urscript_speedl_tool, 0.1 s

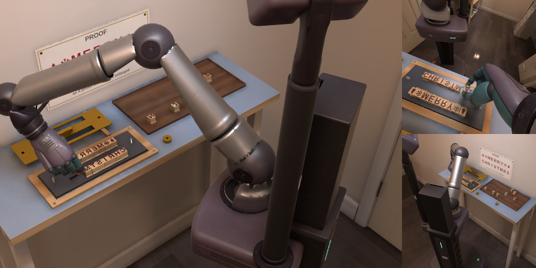R -293 954 956, 22 92 33, 63 12 -76, 5, tips 16 32 124, 17 60 126, 7 45 62, -11 43 56, -22 42 51. Base. Camera 1013, 1 66 75, 100 -2 0

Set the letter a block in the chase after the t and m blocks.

speedl(in_tool([0.009, 0.001, 0.004, 0.00, 0.00, 0.00]), a=5)
rq_move(255)
set_thumb([0.000, 0.000, 0.000])
set_index([0.000, 0.000, 0.000])
set_middle([0.000, 0.000, 0.000])
set_ring([0.000, 0.000, 0.000])
set_little([0.000, 0.000, 0.000])
set_base([0.000, 0.000, 0.00])
